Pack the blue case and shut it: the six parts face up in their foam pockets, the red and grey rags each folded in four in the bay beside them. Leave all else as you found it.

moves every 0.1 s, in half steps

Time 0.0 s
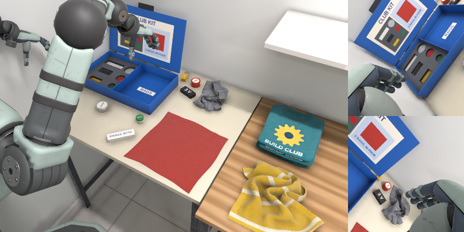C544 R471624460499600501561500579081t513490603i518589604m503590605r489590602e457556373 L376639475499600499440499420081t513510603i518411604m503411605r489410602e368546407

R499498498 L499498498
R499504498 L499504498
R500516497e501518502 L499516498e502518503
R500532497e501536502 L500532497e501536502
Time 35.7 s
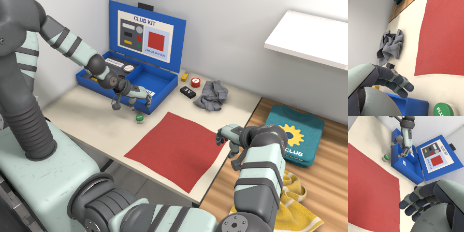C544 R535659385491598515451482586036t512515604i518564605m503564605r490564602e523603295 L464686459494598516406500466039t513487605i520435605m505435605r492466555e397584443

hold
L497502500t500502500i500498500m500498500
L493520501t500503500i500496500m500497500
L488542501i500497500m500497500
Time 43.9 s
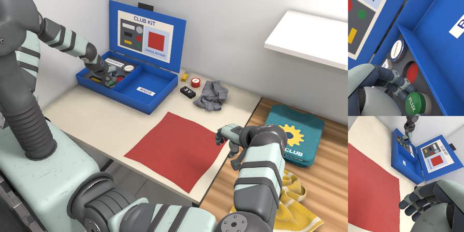C544 R535659386491598515451483586036t512515604i518564605m503564605r490564602e523603295 L426694510484599507465501406031t513482604i520439606m505439605r492464547e389594454

L502448499i500494500m500494500r500501504e486476483
L523432497500504500500t499504500e497472477
L549434495500508500500r500501504
L578456492500512500500r500501505
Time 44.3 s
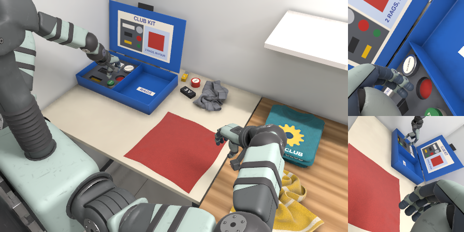C544 R535659386491598515451483586036t512515604i518564605m503564605r490564602e523603295 L433682509485599508461501408040t513487605i520434606m505434605r492465551e389589449

L595486491500516500500
L604506490500518500500
L604508490500518500500
L604508490500516500500r500500501
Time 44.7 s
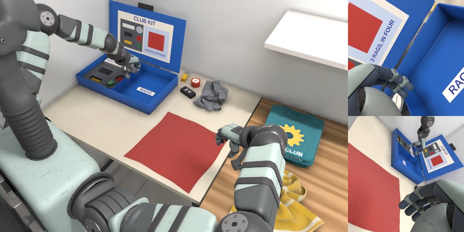C544 R535659386491598515451483586036t512515604i518564605m503564605r490564602e523603295 L454682508485598509450501413041t513487604i520434606m505434605r492466555e402591449

L604506490500516500500
L602506491500516500500
L602506491502518499500
L601508489500518497500
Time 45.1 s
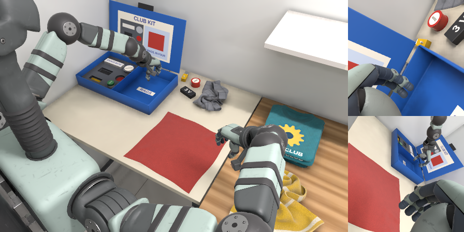C544 R535659386491598515451482586036t512515604i518564605m503564605r490564602e523603295 L477684506486598511440501420041t513487604i520434606m505434605r492466555e417597448

L601508489499518498500
L599506491500516500500
L602506491502516499500
L601506492502516499500
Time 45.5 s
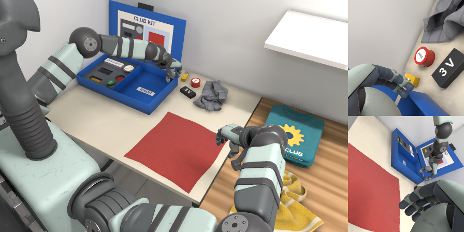C544 R535659386491598515451482586036t512515604i518564605m503564605r490564602e523603295 L498686504488598512431500427041t513487604i520434606m505434605r492466555e431607445

L596506493500516500500
L575504495500514500500
L552502495502510499500
L524498499
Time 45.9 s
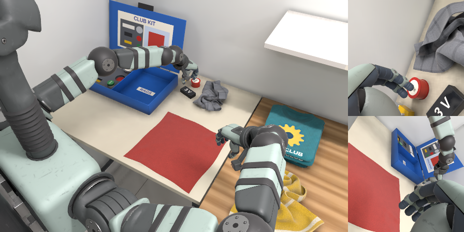C544 R535659386491598515451482586036t512515604i518564605m503564605r490564602e523603295 L514687503488598513425500434041t513487604i520434606m505434605r492466555e442621441

L506498498
hold
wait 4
L494498499
hold
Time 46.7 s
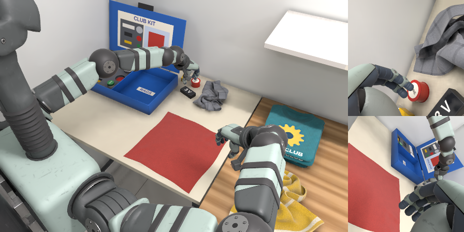C544 R535659386491598515451482586036t512515604i518564605m503564605r490564602e523603295 L514687503489598513425500434041t513487604i520434606m505434605r492466555e443622440

hold
hold
L493520498t500503500i500497500m500497500
L489542496
L488556497
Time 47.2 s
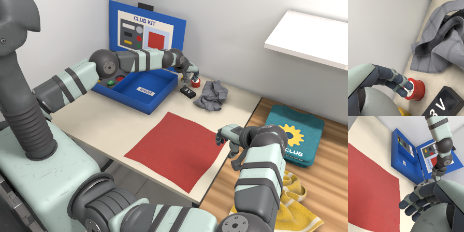C544 R535659385491598515451482586036t512515604i518564605m503564605r490564602e523603295 L513691503489598513425500434045t513489604i520432606m505432605r492466555e443624441

L489556499
L492548499500498500500
L495538497
L496518498
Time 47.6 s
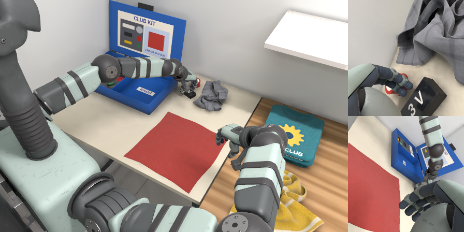C544 R535659386491598515451482586036t512515604i518564605m503564605r490564602e523603295 L512701502488598513426500433046t513490604i520431606m505431605r492466555e443629442

hold
hold
hold
Lt500496500i500503500m500504500
Lt500492500i500507500m500507500
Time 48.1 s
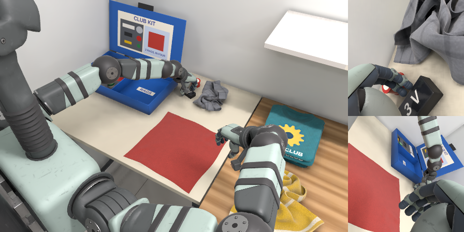C544 R535659386491598515451482586036t512515604i518564605m503564605r490564602e523603294 L512702503488598513426500433045t513489604i520431606m505432605r492466555e443630442

Lt500489500i500510500m500510500
Lt500489500i500511500m500511500
Lt500490500i500506500m500505500
Lt500498499i499502499m500501499
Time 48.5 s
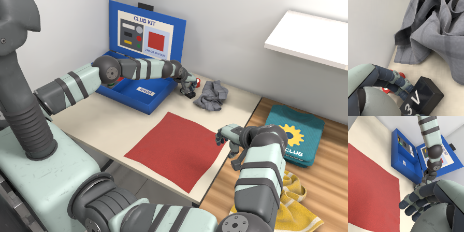C544 R535659386491598515451482586036t512515604i518564605m503564605r490564602e523603295 L512702503488598513426500433029t512482605i520440606m505440606r492466555e443629442

Lt501493498i499503499m500502498r500500499
Lt501489497i499505499m500505498r500500497
Lt501488497
Lt501488497i499507498m500507498
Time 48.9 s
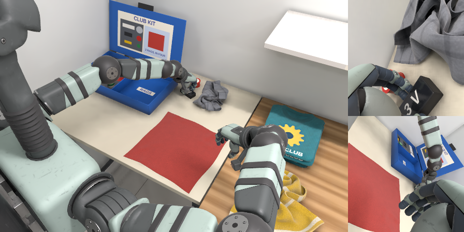C544 R535659386491598515451482586036t512515604i518564605m503564605r490564602e523603295 L512702503488598513426500433029t513481604i520440606m506440605r492466553e443630442

Lr500500498
Lr500500498
Lr500500498
L496484498
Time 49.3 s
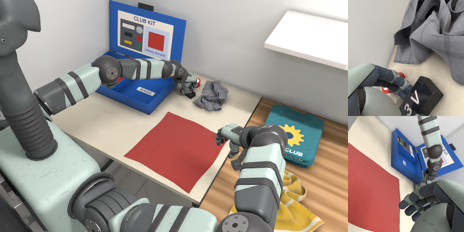C544 R535659386491598515451482586036t512515604i518564605m503564605r490564602e523603295 L512702503488598513426500433028t513482604i520441605m506441605r492466551e443630442

L496456498502498499500i500506499r500500498
L490428500503494498500
L478406504504492499500
L456414515504490499500r500499498
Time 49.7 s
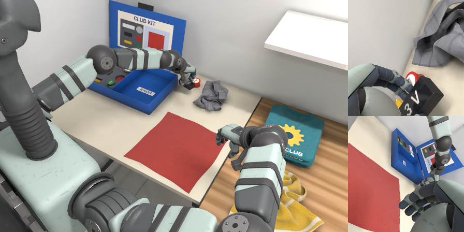C544 R535659385491598515451482586036t512515604i518564605m503564605r490564602e523603294 L510687503488598515428502430028t513482604i520441605m506441605r492466549e441619441

L426438525504490499500
L404472533504492499500
L392488537504492499500e430452534
L390498538506492501500r500499499
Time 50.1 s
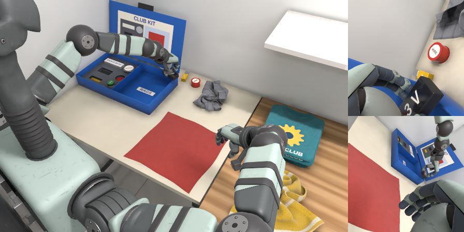C544 R535659386491598515451482586036t512515604i518564605m503564605r490564602e523603295 L490682510488598518433505426028t513482604i520441605m506441605r492465547e429605445

L393498536506492501500
L393498536504492499500
L393498536504492499500
L392500537504492499500
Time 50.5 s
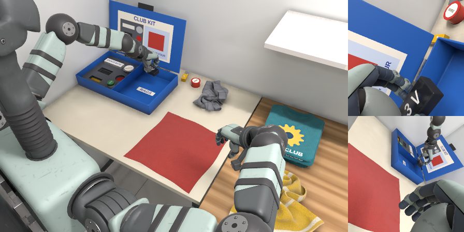C544 R535659386491598515451482586036t512515604i518564605m503564605r490564602e523603294 L468682518487597521437508423028t513482604i520441605m506441605r492464547e415599450

L392498537504492499500
L392498537504492499500
L392498537506490501500
L393500536506490501500
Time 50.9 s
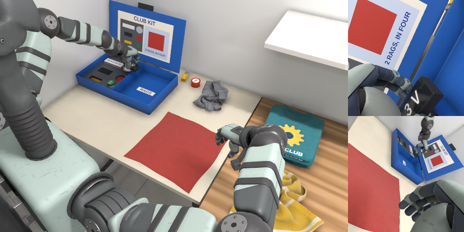C544 R535659386491598515451482586036t512515604i518564605m503564605r490564602e523603295 L446682526486596523442511419028t513482604i520441605m506441605r492464547e400596453

L393498536504492499500
L392498537504492499500
L392498537506492501500e432508510
L402508534506492501500
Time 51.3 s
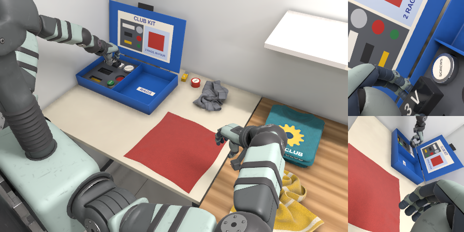C544 R535659386491598515451482586036t512515604i518564605m503564605r490564602e523603295 L424682534485595526447514416028t513482604i520441605m506441605r492464546e386596455

L417522527504494499500
L444536519503496500500
L473542508
L493536501
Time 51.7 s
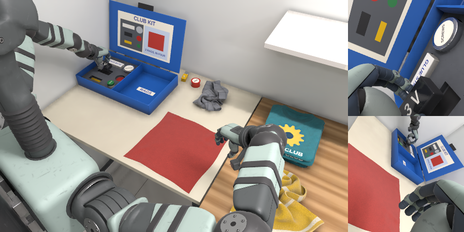C544 R535659386491598515451483586036t512515604i518564605m503564605r490564602e523603295 L415690537485595527449515415028t513482604i520441605m506441605r492464547e380601458

hold
L500502497
hold
hold
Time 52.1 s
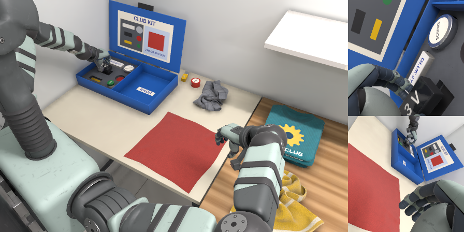C544 R535659386491598515451483586036t512515604i518564605m503564605r490564602e523603295 L415691537485595527449516415028t513482604i520441605m506441605r492464546e380602459

hold
hold
L503498498
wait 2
L499496498
hold
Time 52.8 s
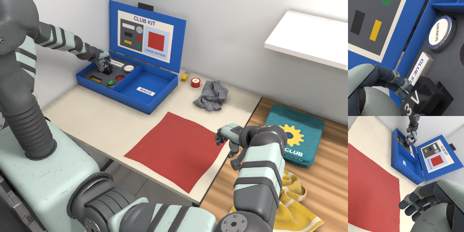C544 R535659386491598515451483586036t512515604i518564605m503564605r490564602e523603295 L415691537485595527449516415028t513482604i520441605m506441605r492464546e380602459

L499498498
L494506499
L493512501503498500500t502488498
L493514501
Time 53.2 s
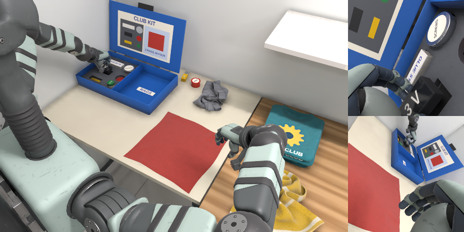C544 R535659386491598515451483586036t512515604i518564605m503564605r490564602e523603295 L414693537484595528450517415029t513482604i520441605m506441605r492464546e380603459

L499512498
L501508492
L503502488
L500500490497502492500
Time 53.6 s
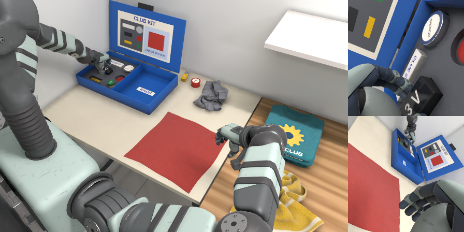C544 R535659386491598515451483586036t512515604i518564605m503564605r490564602e523603295 L415694536484595528450517415029t513482605i520441605m506441605r492464546e381604460

L495502497490502485500
L494504502484500490500
L498502504482500504500
L501502504482500509500
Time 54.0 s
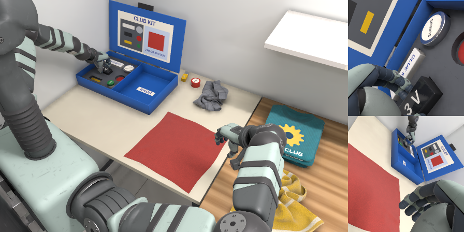C544 R535659386491598515451483586036t512515604i518564605m503564605r490564602e523603295 L415695537488598517450509414029t513482605i520441605m506440605r492464547e379605460

L502502503483500511500
L500502503
L500500503497500502500
hold
